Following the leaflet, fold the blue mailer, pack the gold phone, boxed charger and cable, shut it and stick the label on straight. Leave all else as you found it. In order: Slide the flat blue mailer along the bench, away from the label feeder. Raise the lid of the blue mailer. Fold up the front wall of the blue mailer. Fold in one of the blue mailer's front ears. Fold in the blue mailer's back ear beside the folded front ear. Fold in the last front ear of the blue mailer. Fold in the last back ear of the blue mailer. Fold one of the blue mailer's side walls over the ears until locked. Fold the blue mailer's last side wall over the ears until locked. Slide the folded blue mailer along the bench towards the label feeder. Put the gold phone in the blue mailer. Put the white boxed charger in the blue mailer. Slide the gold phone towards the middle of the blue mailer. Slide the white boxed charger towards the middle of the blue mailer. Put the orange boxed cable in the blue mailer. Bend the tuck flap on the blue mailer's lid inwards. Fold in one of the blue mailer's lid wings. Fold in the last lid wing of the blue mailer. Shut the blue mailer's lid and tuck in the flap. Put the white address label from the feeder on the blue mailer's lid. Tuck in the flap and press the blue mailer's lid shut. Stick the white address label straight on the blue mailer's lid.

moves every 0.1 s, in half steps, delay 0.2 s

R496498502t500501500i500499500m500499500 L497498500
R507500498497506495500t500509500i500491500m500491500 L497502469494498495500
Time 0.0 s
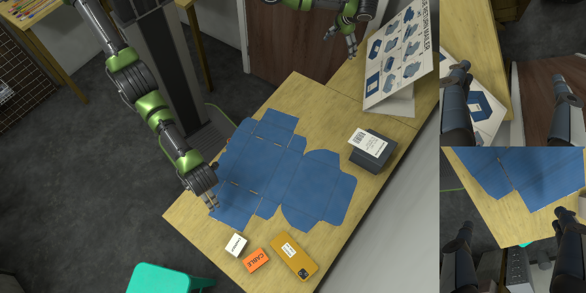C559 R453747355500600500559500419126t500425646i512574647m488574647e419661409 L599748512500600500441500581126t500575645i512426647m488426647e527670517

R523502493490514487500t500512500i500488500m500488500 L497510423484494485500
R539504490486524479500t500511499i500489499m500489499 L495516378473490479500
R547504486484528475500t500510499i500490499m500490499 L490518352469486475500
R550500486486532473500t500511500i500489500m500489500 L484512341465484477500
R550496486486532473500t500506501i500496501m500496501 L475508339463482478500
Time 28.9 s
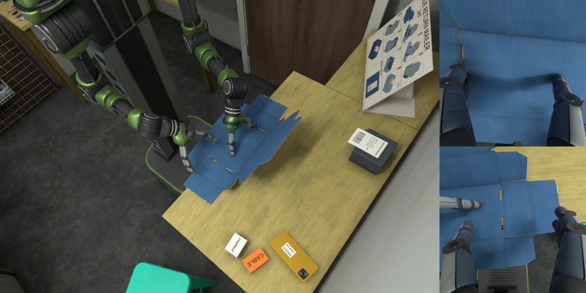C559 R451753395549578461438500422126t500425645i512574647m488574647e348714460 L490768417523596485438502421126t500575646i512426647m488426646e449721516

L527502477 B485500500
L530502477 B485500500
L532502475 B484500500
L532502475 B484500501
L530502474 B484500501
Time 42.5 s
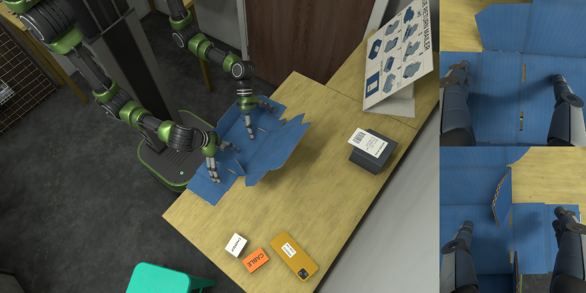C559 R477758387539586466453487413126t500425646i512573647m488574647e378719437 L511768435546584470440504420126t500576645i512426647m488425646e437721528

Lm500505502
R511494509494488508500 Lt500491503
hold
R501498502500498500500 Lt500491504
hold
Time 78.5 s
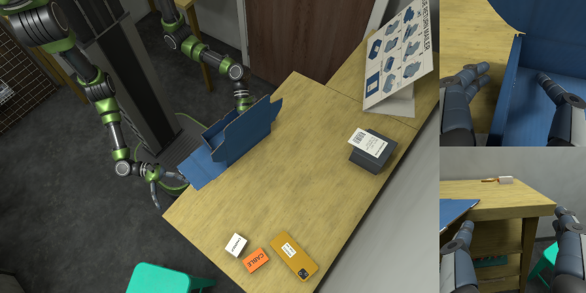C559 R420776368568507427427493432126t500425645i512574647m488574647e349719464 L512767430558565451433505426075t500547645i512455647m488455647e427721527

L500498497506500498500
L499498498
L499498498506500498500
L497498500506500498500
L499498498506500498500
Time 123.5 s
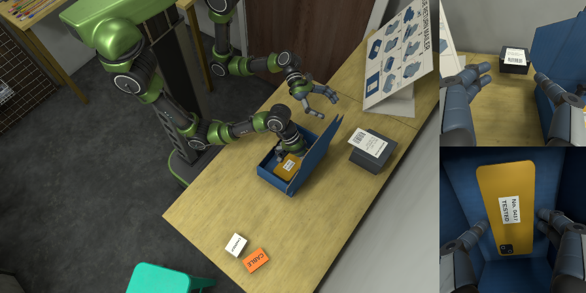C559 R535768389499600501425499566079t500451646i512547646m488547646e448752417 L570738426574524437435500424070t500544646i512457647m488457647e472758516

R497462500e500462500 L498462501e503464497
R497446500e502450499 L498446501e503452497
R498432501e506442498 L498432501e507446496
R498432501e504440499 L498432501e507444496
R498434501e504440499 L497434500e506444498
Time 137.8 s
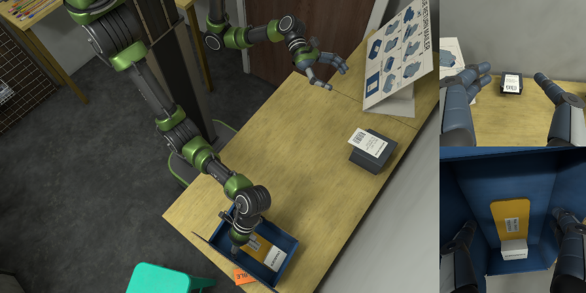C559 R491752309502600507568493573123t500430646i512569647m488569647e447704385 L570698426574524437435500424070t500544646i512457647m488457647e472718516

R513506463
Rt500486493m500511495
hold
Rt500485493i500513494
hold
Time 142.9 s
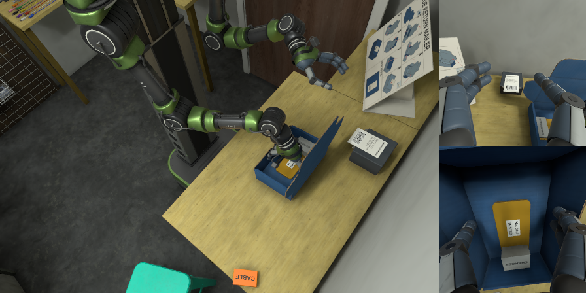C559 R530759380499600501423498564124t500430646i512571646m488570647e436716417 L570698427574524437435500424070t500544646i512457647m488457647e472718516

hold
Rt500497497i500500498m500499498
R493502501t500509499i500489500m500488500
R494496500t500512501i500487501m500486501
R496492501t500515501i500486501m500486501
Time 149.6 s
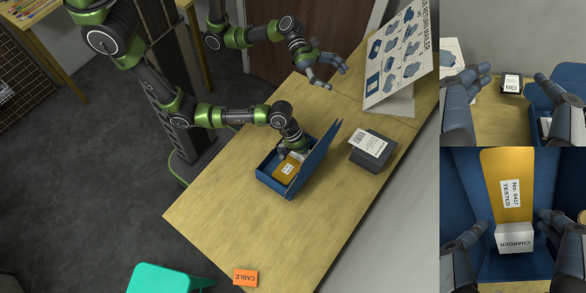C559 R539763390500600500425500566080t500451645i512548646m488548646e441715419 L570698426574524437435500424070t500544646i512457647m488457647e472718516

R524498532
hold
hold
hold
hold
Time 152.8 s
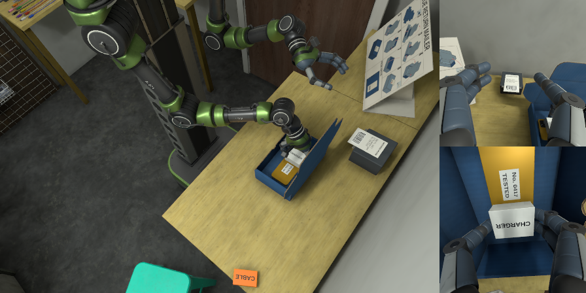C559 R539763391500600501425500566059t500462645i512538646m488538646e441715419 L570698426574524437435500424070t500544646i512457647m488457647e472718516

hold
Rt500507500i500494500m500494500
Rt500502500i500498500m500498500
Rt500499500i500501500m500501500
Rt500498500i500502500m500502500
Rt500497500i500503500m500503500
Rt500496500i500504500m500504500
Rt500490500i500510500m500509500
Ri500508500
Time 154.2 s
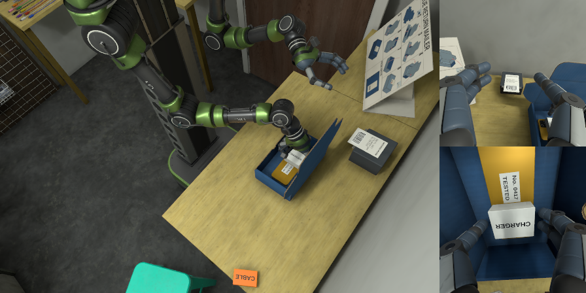C559 R539763390500600500425500566082t500450645i512549646m488549647e441715419 L570698426574524437435500424070t500544646i512457647m488457647e472718516

R457390484500514500500
R427404457500522500500
R399438425500530500500
R384464404500534500500
R378480391498536501500
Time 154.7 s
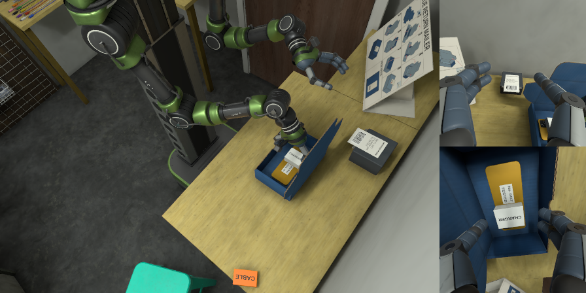C559 R530746385501600500431500573082t500450645i512549646m488549647e438716418 L570698427574524437435500424070t500544646i512457647m488457647e472718516

R374488387498536501500
R376490385498534501500
R376490385498534501500
R376490385498534501500
R376492382498536501500
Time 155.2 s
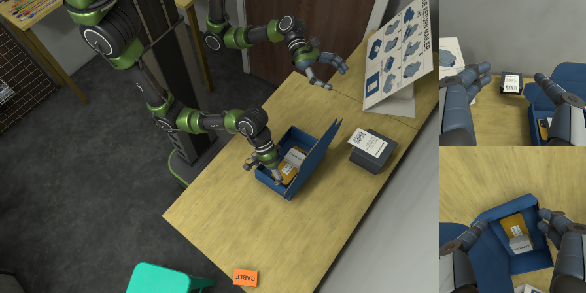C559 R507743363501600500450500587082t500450645i512549646m488549647e427718417 L570698426574524437435500424070t500544646i512457647m488457647e472718516

R383496376498536501500
R395500368498536501500
R423510358498534501500
R449518349498534501500
R477528341498534501500
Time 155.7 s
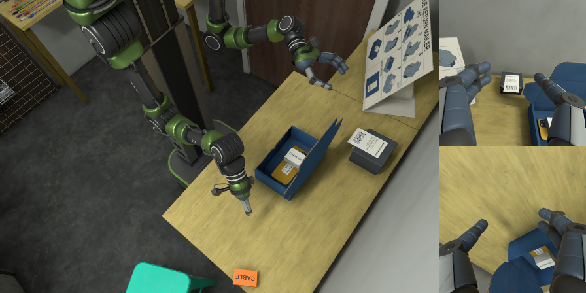C559 R485743339501600500473500596082t500450645i512549646m488549647e424718413 L570698426574524437435500424070t500544646i512457647m488457647e472718516

R497534337498536501500
R509536335498536501500
R514536335498536501500
R516536337497534500500
R515534345497532500500
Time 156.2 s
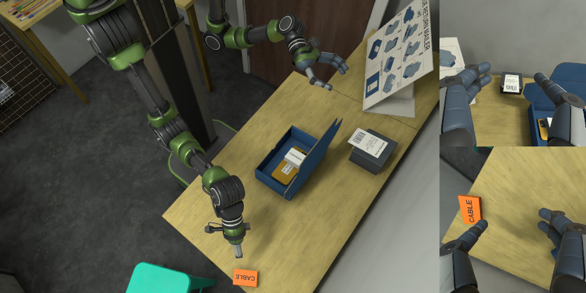C559 R484750307500600501496499600082t500449645i512549646m488549647e435711394 L570698426574524437435500424070t500544646i512457647m488457647e472718516

R512524387497524500500
R508512435
hold
hold
R503496500499500498500
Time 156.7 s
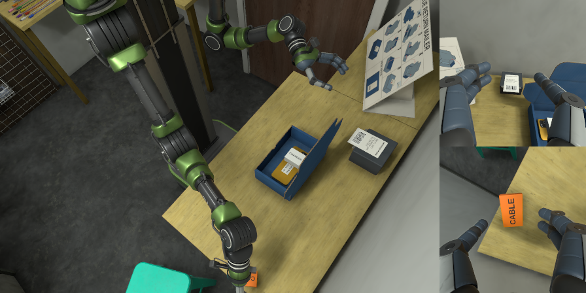C559 R485755286500600501511499599082t500449645i512549646m488549647e442701377 L570698426574524437435500424070t500544646i512457647m488457647e472718516

R501498502
hold
R501506502t500504500i500495500m500496500
R504540505500502500500t500505500m500495500
R507574505t500505500i500495500m500495500
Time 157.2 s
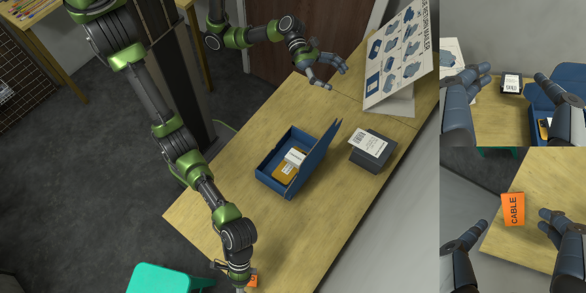C559 R486755286500600500511500599081t500450645i512548646m488548647e442701377 L570698426574524437435500424070t500544646i512457647m488457647e472718516

R505584506t500505500i500495500m500495500
R504570505t500505500i500495500m500495500
R501544504t500505500i500495500m500495500
Rt500505500i500495500m500495500
Rt500505500i500495500m500495500
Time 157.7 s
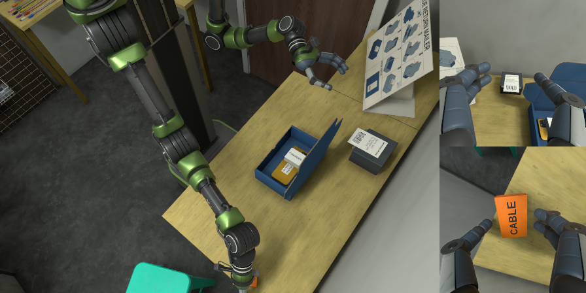C559 R487768286500600500512500599065t500458645i512540646m488541646e443700377 L570698426574524437435500424070t500544646i512457647m488457647e472718516

Rt500505500i500495500m500495500
R498500501t500505500i500495500m500495500
Rt500505500i500495500m500495500
Rt500505500i500495500m500495500
Rt500505500i500495500m500495500
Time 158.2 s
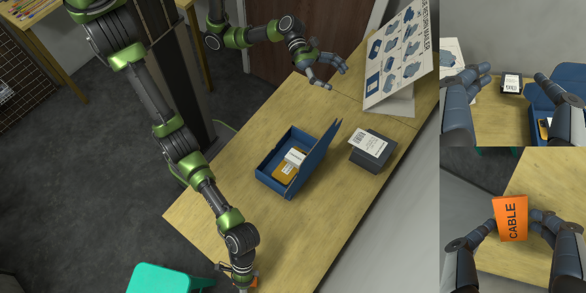C559 R487768286500600500512500599052t500465645i512534646m488535646e443700376 L570698426574524437435500424070t500544646i512457647m488457647e472718516

Rt500505500i500495500m500495500
Rt500505500i500500501m500495500
Rt500499500i500501500m500495500
Rt500504499i500497499m500498499
Rt500508498i500493499m500495499
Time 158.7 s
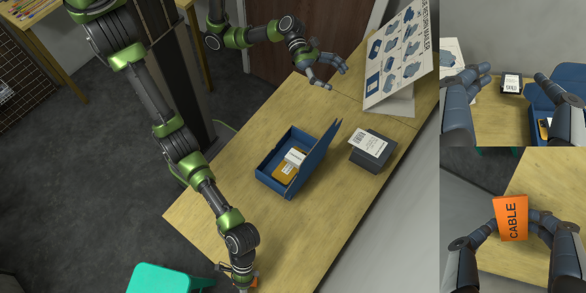C559 R487768286500600500512500599045t500468646i512531647m488530647e443700376 L570698426574524437435500424070t500544646i512457647m488457647e472718516

Rt500513497i500491498m500493498
R500496503m500492498
R498470501i500491498m500491498
R500438503499498498500
R500392506495488494500
R500362521488478489500
R507364560485468486500
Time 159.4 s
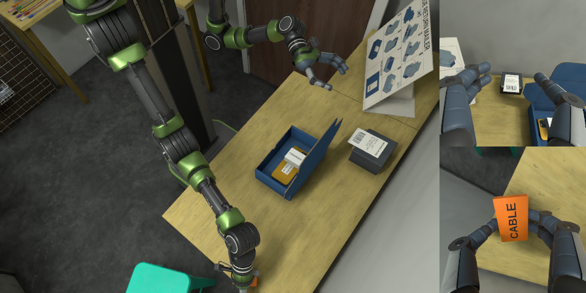C559 R487763286500600500512500599042t500470645i512530646m488530646e442701378 L570698426574524437435500424070t500544646i512457647m488457647e472718516

R513390605483464486500
R518430645484462487500
R522464668485460489500
R526484678485460492500
R527494682488460495500
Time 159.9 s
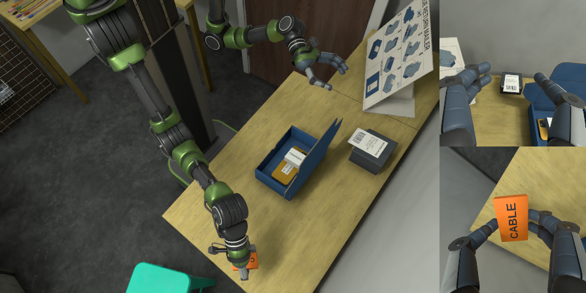C559 R489742302510599491491510599042t500470645i512530646m488530646e434712396 L570698426574524437435500424070t500544646i512457647m488457647e472718516

R527498682490460498500
R528500681493460501500
R533502680495460504500
R540502679499460508500
R554502674502460511500
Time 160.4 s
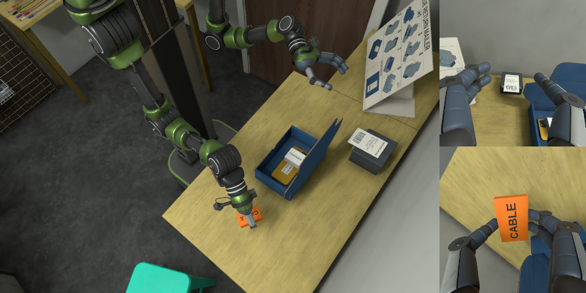C559 R495741336515598486466518592042t500470645i512530646m488530646e420719418 L570698426574524437435500424070t500544646i512457647m488457647e472718516

R566504670505460515500
R578506665507460515500
R586510656511460516500
R601528619514460520500
R612552573514462520500
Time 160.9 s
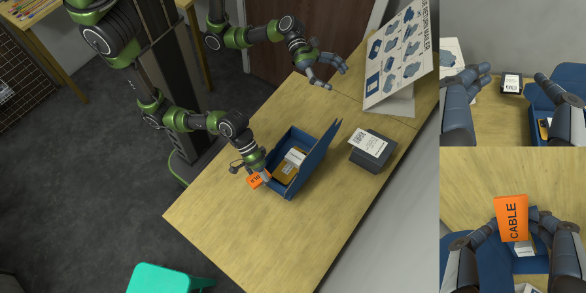C559 R507742369510599491441514580042t500470645i512530646m488530646e418719422 L570698426574524437435500424070t500544646i512457647m488457647e472718516

R605586524513470515500
R583610489508480509500
R550608481
R522588486503496500500
R508556494
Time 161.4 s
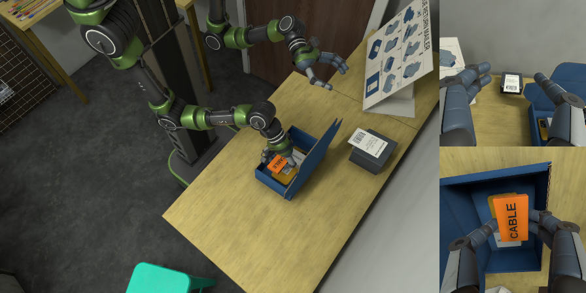C559 R525755379500600499425501566042t500470645i512530646m488530646e432717418 L571698426574524437435500424070t500544646i512457647m488457647e472718516

hold
hold
hold
hold
hold
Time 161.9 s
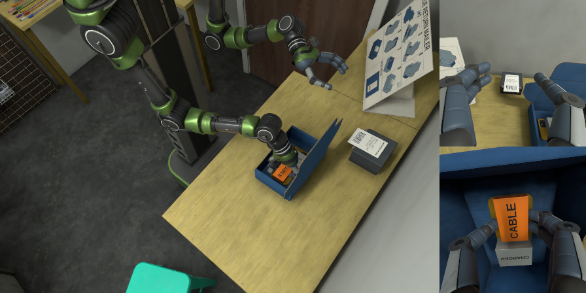C559 R527765378500600500424500566042t500470645i512530646m488530646e433717418 L570698426574524437435500424070t500544646i512457647m488457647e472718516

Rt500508498i500493499m500494499 L481536484506502510500t500496500i500504500m500504500
R498496501t500503500i500498500m500498500 L464574467514502522500t500488500i500512500m500512500
R498494501t500499500i500501500m500501500 L450606454519504531500t500488500i500512500m500512500
R498486501t500498500i500502500m500502500 L445620447520504536500t500488500i500512500m500512500
R494448502505504496500t500497500i500503500m500503500 L445624447521504537500t500488500i500512500m500512500
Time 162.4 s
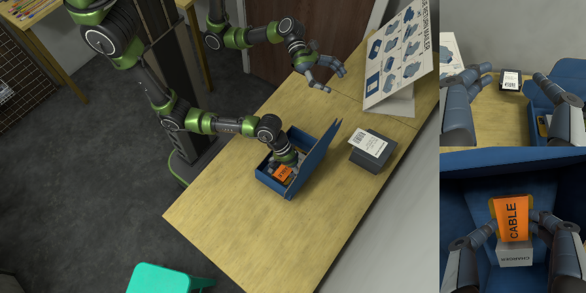C559 R527765378500600500425500566044t500470645i512531647m488531647e433717418 L568705424572531437435498424056t500537646i512464647m488464647e472718517

R491410505511512491500t500496500i500504500m500504500 L443626446521504537500t500497500i500501500m500501500
R487406506526530478500t500488500i500511500m500511500 L443624446521504537500t500492498i500507499m500506499
R485426505541548465500t500483500i500516500m500516500 L447624448521504537500t500496500i500504500m500504500
R483448501553562455500 L467624449518502530500t500496500i500505500m500505500
R485460497561568451500 L491628450513502521500t500499500i500501500m500501500
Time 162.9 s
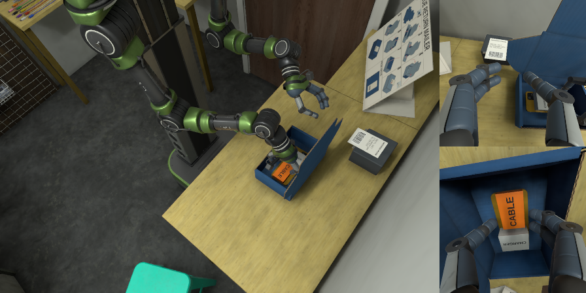C559 R527753379507599507431500572061t500460645i512539647m488539647e431717417 L557730413559556442434493425032t500524645i512475647m488475646e476718517

R486462496565570450500 L517630452t500489496i500509497m500509497
R488464495568570450500 L533628453t500499500i500502500m500502500
R489466493568570450500 L538614462t500495499i500505499m500504499
R491466492569570451500 L533592471t500505502i500498501m500498501
R491466489570568453500 L523560483
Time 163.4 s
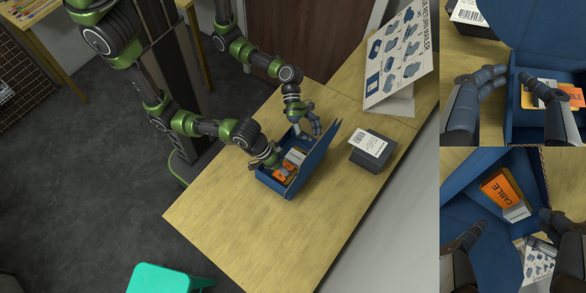C559 R525745379548581533467482593082t500450645i512549647m488549647e420719420 L557755403552566446434490426019t500517644i512482646m488482646e483719510

R491468489572568455500 Lm500498501
R491468489573566456500
R492470491574566455500 L500502500501500502500
R495468491576564456500
R496470493579564456500
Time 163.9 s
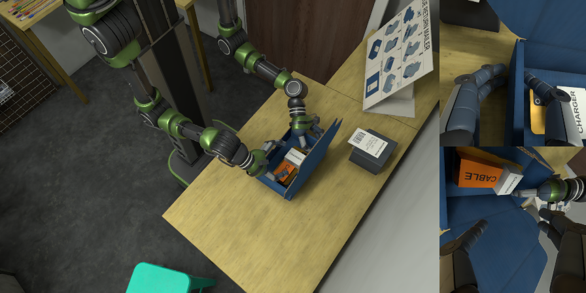C559 R525738377584543532497444583082t500450645i512549647m488549647e410719427 L561765400552566446434490426024t500521645i512481646m488480646e486719507

R498468491580562458500
R496470493581560460500
R496468493581558460500
R496466493582558461500
R498466494585556461500
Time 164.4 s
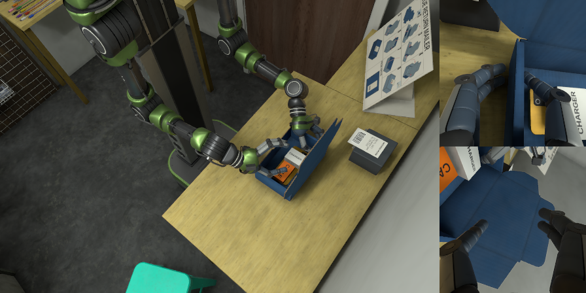C559 R525731374600506505503409541082t500450645i512549647m488549647e402718433 L561765400551567446434490425024t500521645i512481646m488480646e487719507

R499464493587554463500
R499466493589552463500
R499464493589550463500
R500464494591550465500
R500462494592548466500
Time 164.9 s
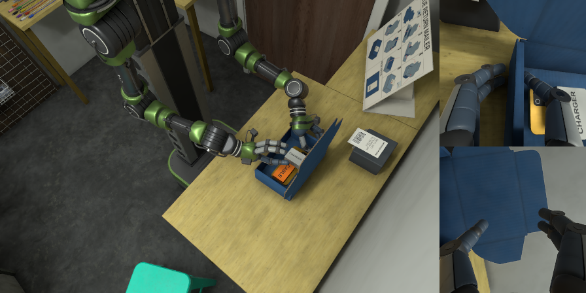C559 R525724372593489466484402487082t500450645i512549647m488549647e396717435 L561765400551567446434490425024t500521645i512481646m488480646e487719507

R502460493595546466500
R501460492595542466500
R501460492595540466500
R499458490596538468500
R499458490599536468500
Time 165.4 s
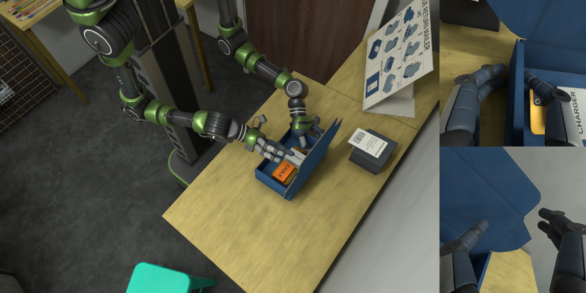C559 R525717369576502434452433443082t500450645i512549647m488549647e397717432 L561765400551567446434490425024t500521645i512481646m488480646e487719507

R501458489600534470500
R501458489600532470500
R500456487602530471500
R500456487602526471500
R498456486603524473500
